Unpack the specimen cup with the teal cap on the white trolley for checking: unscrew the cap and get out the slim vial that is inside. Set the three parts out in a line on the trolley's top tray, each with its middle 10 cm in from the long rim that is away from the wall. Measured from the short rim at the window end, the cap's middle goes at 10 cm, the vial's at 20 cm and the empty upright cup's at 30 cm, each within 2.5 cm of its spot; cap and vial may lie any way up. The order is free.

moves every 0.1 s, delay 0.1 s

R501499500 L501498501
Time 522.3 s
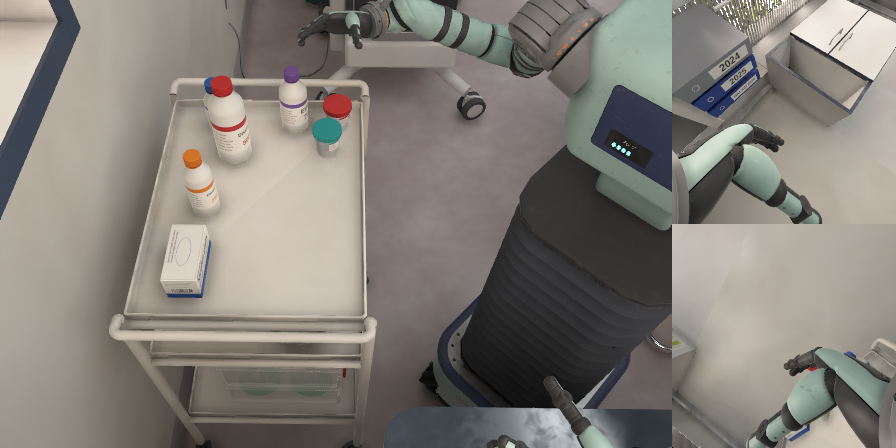C555 R501663458477484404403501523081t513490603i518589604m503590605e602697489 L546643290435483574569529567081t513510603i518411604m503411605e662671277

R501495501 L502495501
R502488501e501488505 L502487501e501483500
R502480501499500501500e502479506 L502478502499500501500e502469501
R502475502e501475507 L503473502e501464502
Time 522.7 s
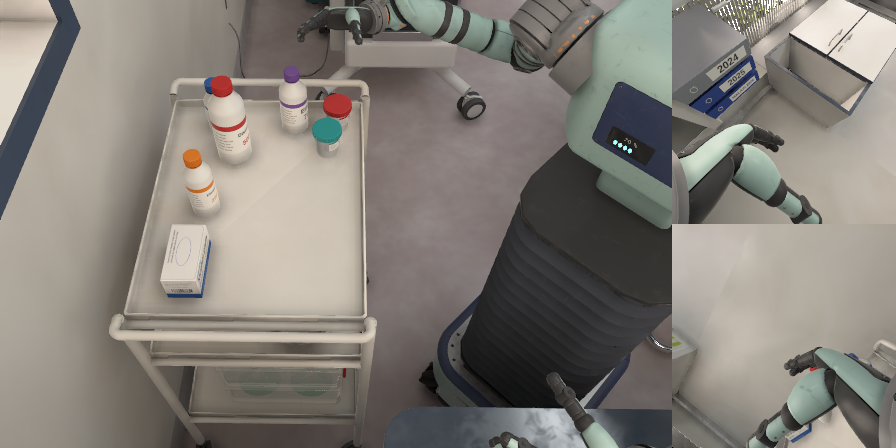C555 R501658458477483404403501523081t513490603i518589604m503590605e603692491 L546637290435483574568530566081t513510603i518411604m503411605e662663277

R502474502e500475509 L502474501e501465501
R501476500e499476509 L500477500e500467501
R500480499e500478506 L499482499501500499500e500471502
R499486499501500499500e501482502 L499488499e500475503
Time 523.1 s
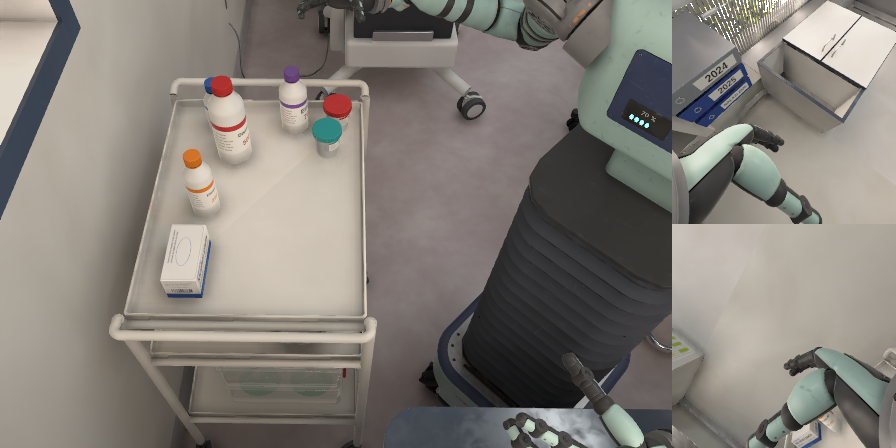C555 R501649459477483404403500523081t513490603i518589604m503590605e603683494 L547628291435483574568530566081t513510603i518411604m503411605e662652278

R500494499e500490500 L500495499e500485502
R501499500e501497500 L501499500
L501500500
hold
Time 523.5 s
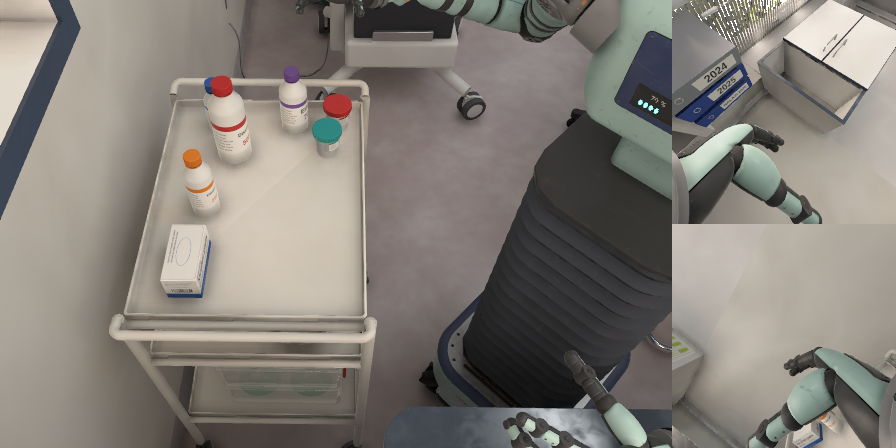C555 R501647458477484404403501523081t513490603i518589604m503590605e603679495 L546627290435483574569529567081t513510603i518411604m503411605e662645278

hold
R502501500506500501500t500503501i500497501m500497500
R504506500512501502500t500505501i500495501m500495500
R505511499519501503500m500495500
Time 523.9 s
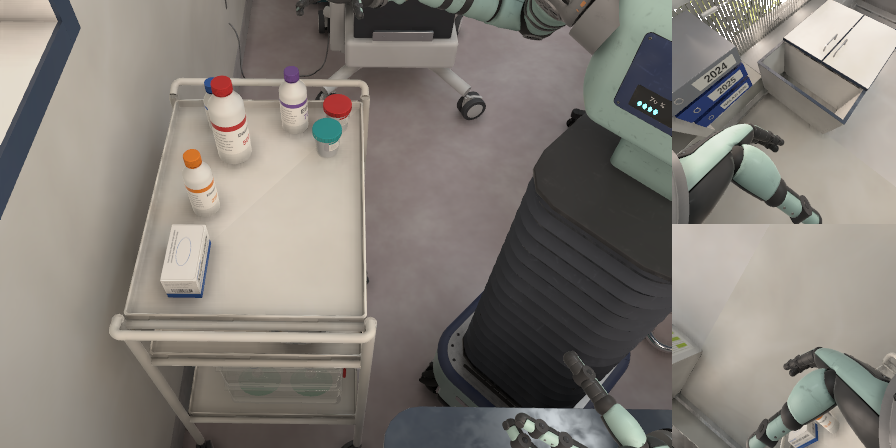C555 R501649458477490403403499524081t513491604i518587605m503588605e603678495 L546627290435483574569529567081t513510603i518411604m503411605e662645278

R506515498526501504500t500506500i500495500m500495500
R505518499529501504500t500502500i500499500m500499500
R503520500531501504500t500509501i500495501m500497500
R500522503531501505500t500501500i500499500
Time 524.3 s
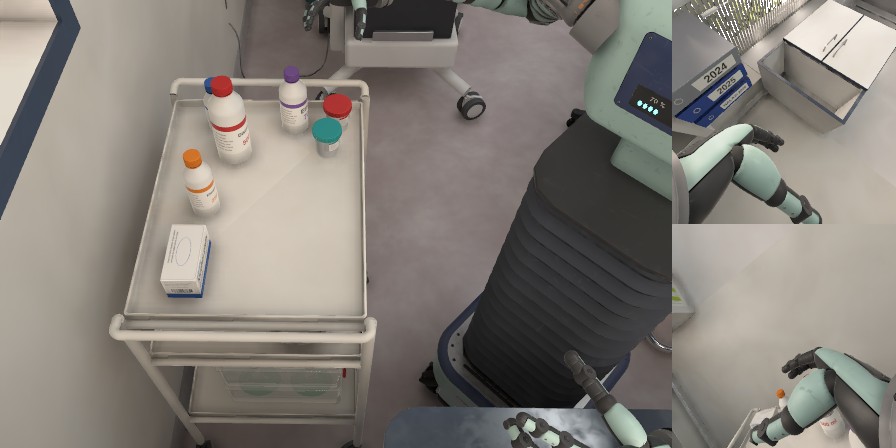C555 R503659457474532409404482521072t513498605i518582606m503583605e606671501 L546626290435483574569529567081t513510603i518411604m503411605e662645278

R497524506531501505500t500505500i500497500
R494526508531502504500t500498499i500501499
R492527509531502504500e493500502
R491529507531501505500t500497500
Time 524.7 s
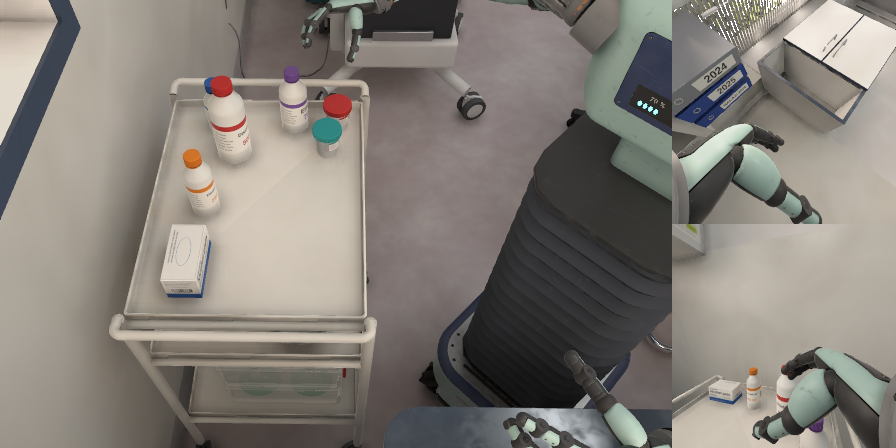C555 R500673461469569434406468511068t513500604i518580605m503581605e605668503 L546626290435483574569529567081t513510603i518411604m503411605e662645278

R492530504532501504500
R497530497532501503500
R501531490531501502500e495525479
R505532483531500499500e491528476
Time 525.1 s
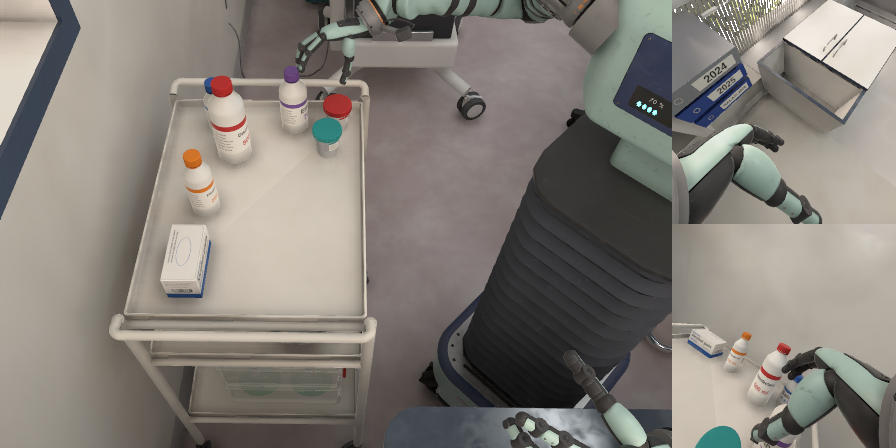C555 R497688461465590473408462495070t513498605i518581605m503581605e602676498 L546626290435483574569529567081t513510603i518411604m503411605e662645278

R508530479529500495500
R512519481520500492500
R516507485512500492500
R511501492506500495500
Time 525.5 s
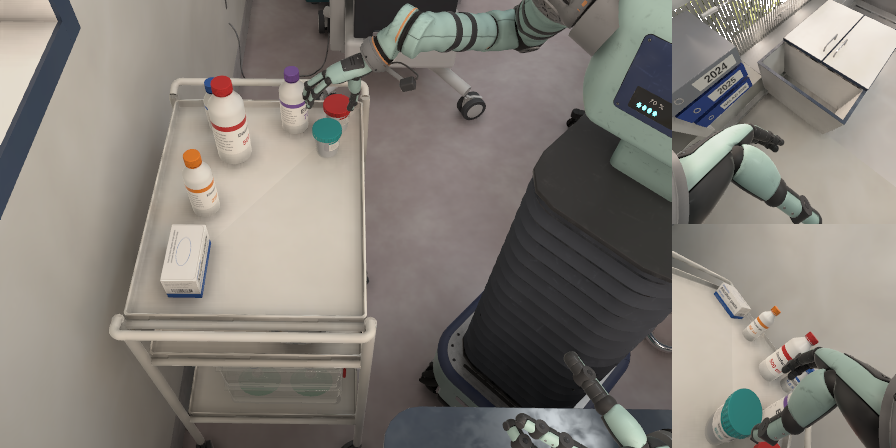C555 R501698455473596502405473485070t513498605i518581605m503581605e598683492 L546627290435483574569529567081t513510603i518411604m503411605e662646278

hold
hold
R501499501
R500500500499500498500i500499500
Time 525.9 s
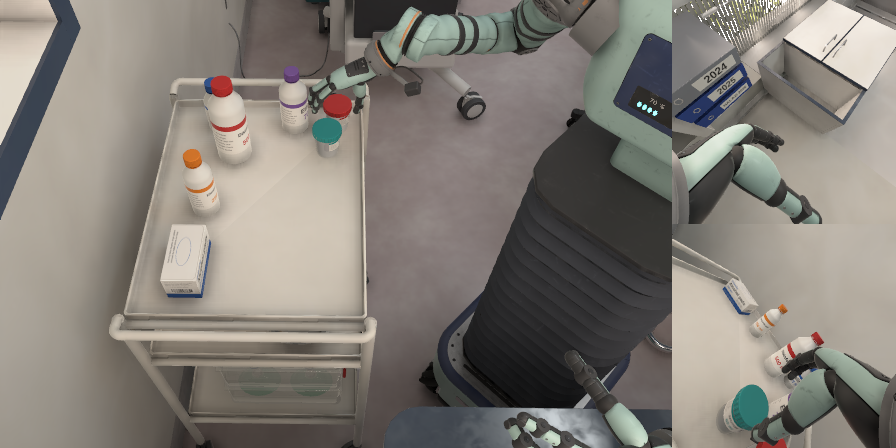C555 R503698453476597505404477484070t513498605i518581605m503581605e597683491 L546626290435483574569529567081t513510603i518411604m503411605e662646278

R496507501498500493500t500501500m500499500
R492516502498500487500
R490521503498500485500m500499500
R491523503498500487500
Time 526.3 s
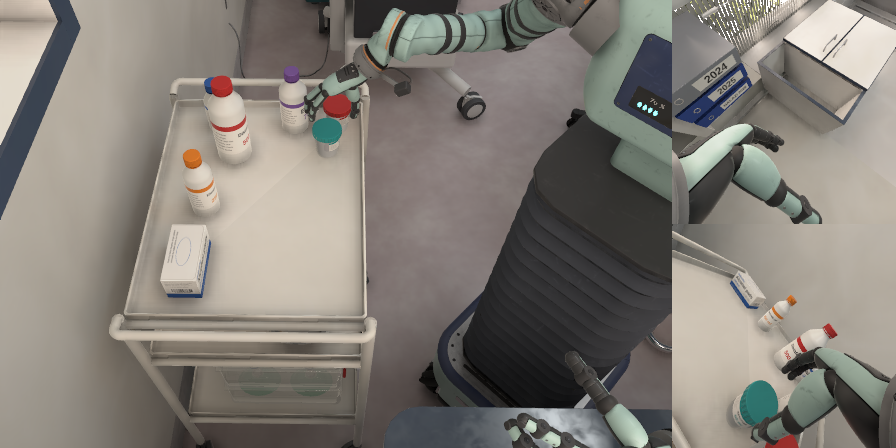C555 R501704454489599502402490484069t513499605i518580605m503580605e591683492 L546626290435483574569529567081t513510603i518411604m503411605e662646278

R495520502498500492500
R500515500499500497500
R502508500
hold
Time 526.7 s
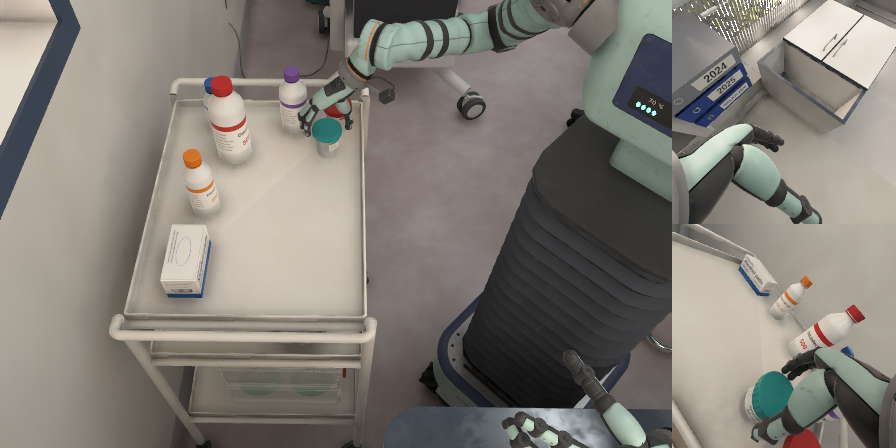C555 R499713454500600500401500484068t513499605i518580605m503580605e586683492 L546626290435483574569529567081t513510603i518411604m503411605e662646278

hold
hold
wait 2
R501497501
hold
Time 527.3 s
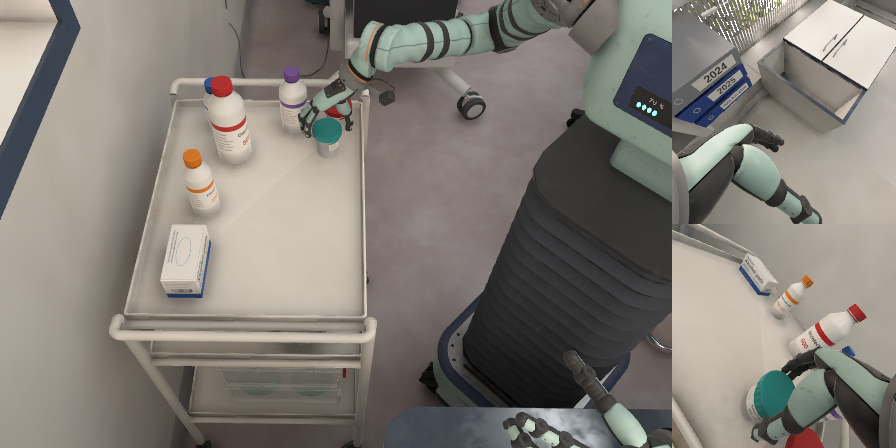C555 R499713454500600500401500484068t513499605i518580605m503580605e586683492 L546626290435483574569529567081t513510603i518411604m503411605e662646278

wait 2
R501499501t500504500i500493500m500495500 Lt500495501i500505501m500506500
Lt500489501i500511501m500511500
R501499500t500504500i500494500m500495500 Lt500494502i500504501m500503500
R501499500t500504500i500494500m500495500 Lt500484502i500509501m500505500
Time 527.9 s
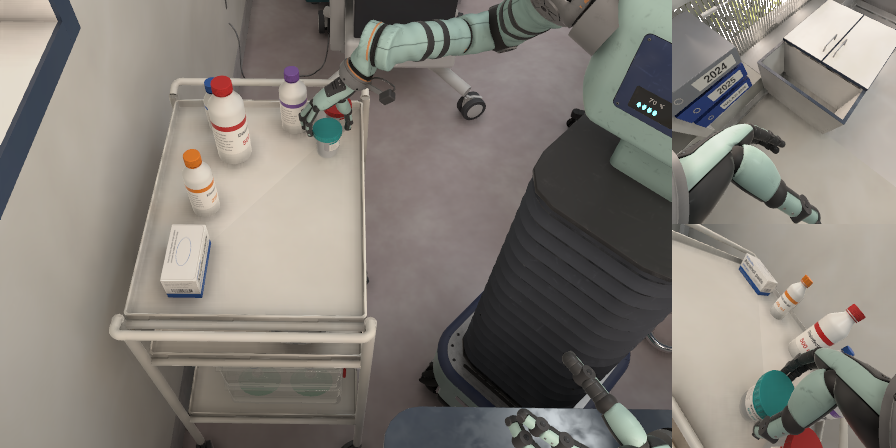C555 R499713454500600500401500484060t513502605i518574605m504576605e587683492 L546626290435483574569529567072t513503605i518419606m503418605e662646278

Rt500504500i500494500m500495500 Lt500497500i500503500m500504500
Rt500501500i500499500m500495500 Lt500501499i500502499
Rt500499500m500495500 Lt500504498i500499499
Rt500506500i500496500m500499500 Lt500497500i500503500m500503500
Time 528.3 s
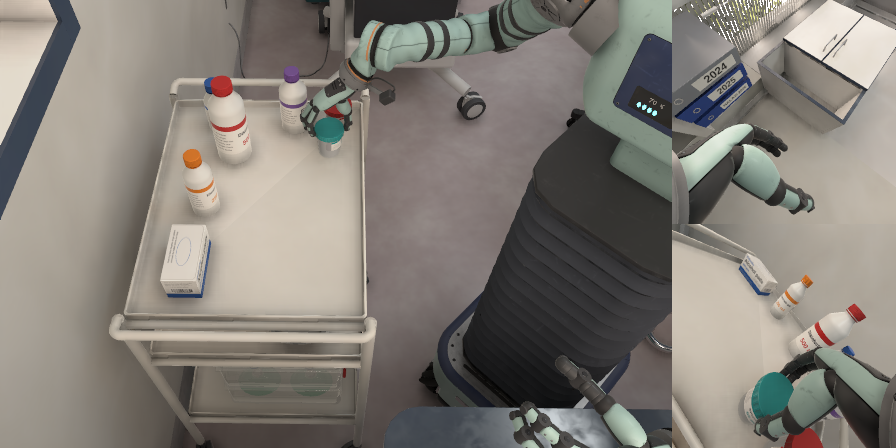C555 R499713454500600500401500484055t513503605i518571605m504571605e587683492 L546626290435483574569529567064t513499605i518423606m504422605e662646278

Rt501520499i500487499m500496499 Lt501483500i500512501m500507500
R501498499t502532495i499480497m500492498 Lt500501500i500499500m500499500
R499493495499500500500t502534493i499478496m500489497 Lm500497500
R498488492t502534493i499477496m500487498
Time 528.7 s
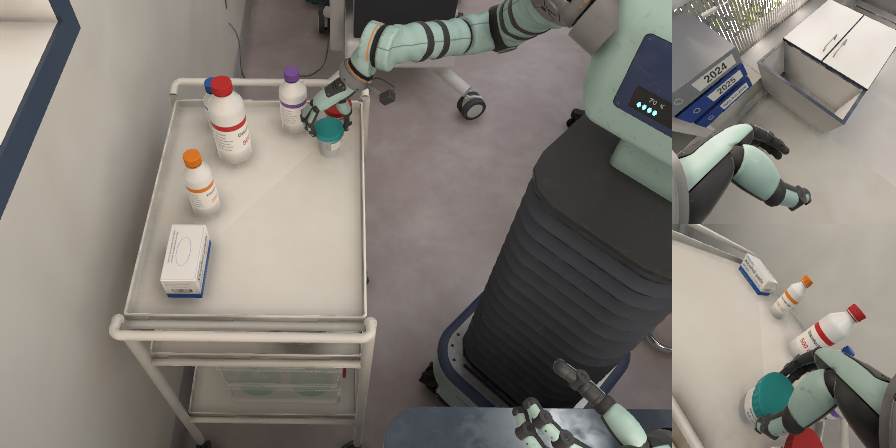C555 R499713454500600500401500484051t513506605i518569605m503570605e586683492 L546626290435483574569529567051t513490605i518429606m504426605e662646278

R499491494499500500500 Lm500499500e500490498
Le500480495
Ri499477495 Le499477495
Le498476495
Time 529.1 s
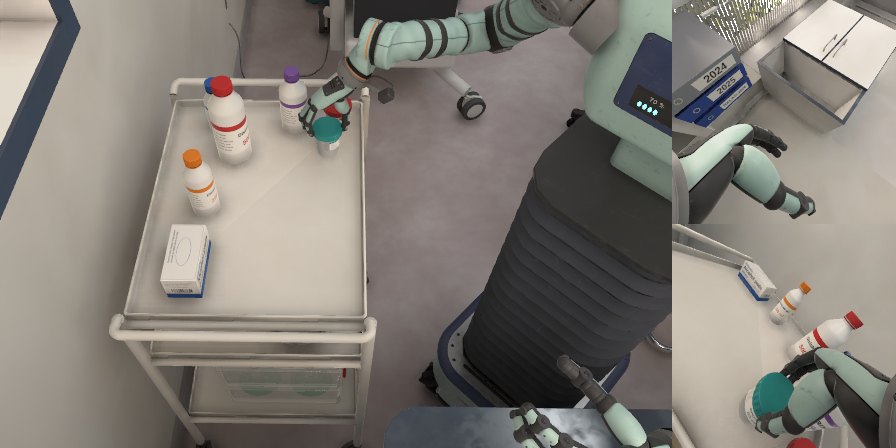C555 R499710452500600499401500484050t513506605i518569605m503570605e584683492 L546627290435483574569529567064t513499605i518422605m503422605e662639277

Le497473496
R500498500 Le496472497
R498492491499500501500 L500501503499499499500e496482498
R495483477497500501500 L499508507499497499500e499501500
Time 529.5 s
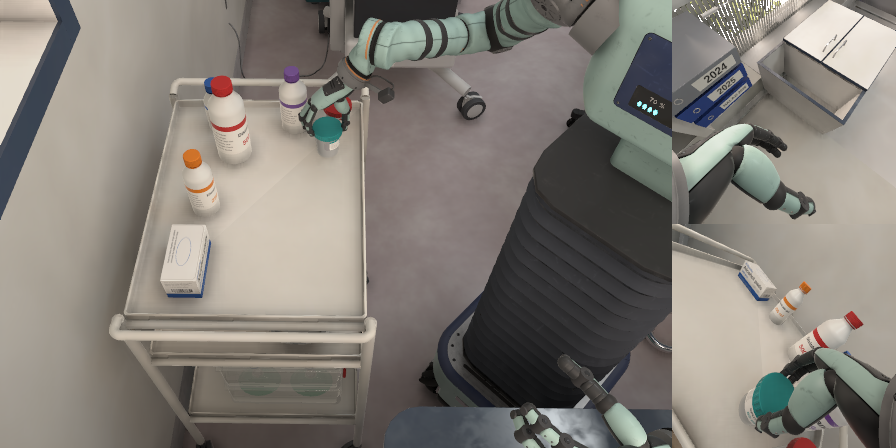C555 R498710451500600499401500484050t513506605i517569605m503570605e584683492 L546626290435483574568530567064t513499605i518422605m504422605e661630276

R492481463494501501500 L498515513498494499500e500518502
R490486452493501502500 L497522518498491499500e501528504
R492490445493501502500 L496529523497489498500e498535506
R495490440492501502500 L494533527496487498500e493535508
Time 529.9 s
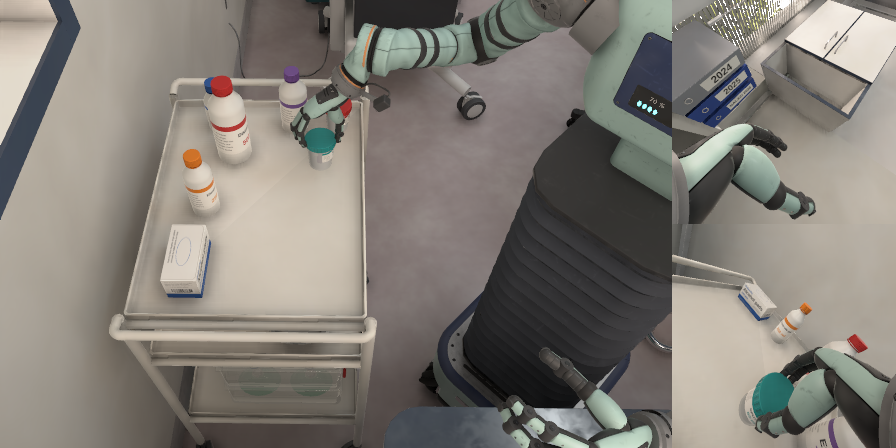C555 R494704436498600491401496486050t513506605i517569605m503570605e574687485 L545634295429485568563530572064t513499605i518422605m503422605e661636276

R499489437492501502500t501534492m501488497 L493535529496486498500e488531509
R504488435492501502500 L493536529496486498500
R509486436491502503500 L494536529496486497500
R514483438491502503500 L494536530496486497500
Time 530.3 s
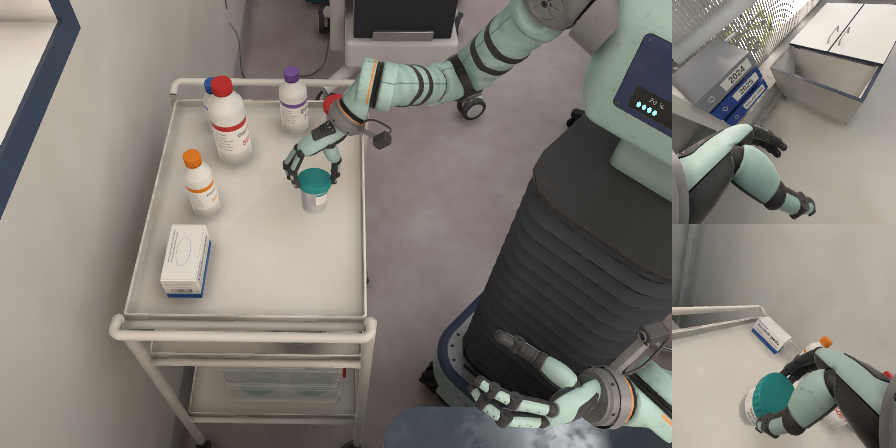C555 R493700408495598480401492488050t513506605i517569605m503570605e564694466 L541650307416491553548532582064t513499605i518422605m503422605e656650280

R519480441491501502500 L493536530496487498500
R522479445491501502500 L493536529496487498500
R524478449492501502500e500502460 L493535529496487498500
R524478452494501501500e491496468 L492535529496487497500
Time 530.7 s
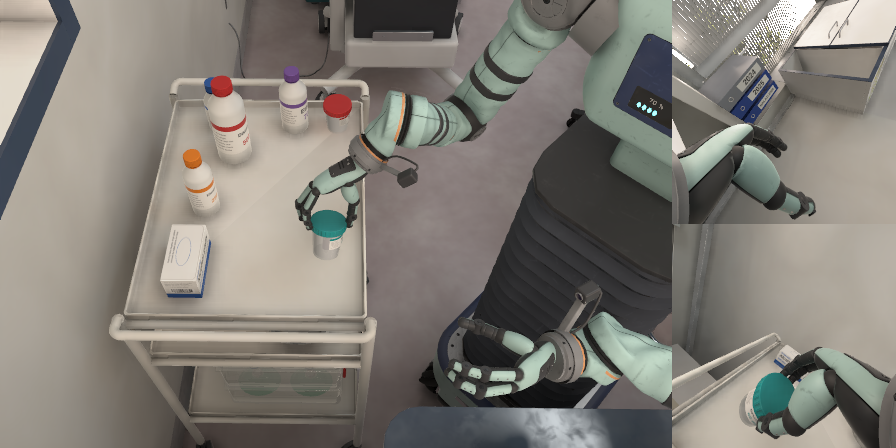C555 R501691377490594466401486493050t512506604i517569605m503570605e563698440 L537669320405497532529536589064t513499605i518422605m504422605e647671294

R522479454495501500500e482491472 L488531527497489498500
R519481455497501500500e479489469 L483525523497491498500
R515483456499501500500e479487466 L479518517498493498500
R512485456e477483467 L478512512499496499500
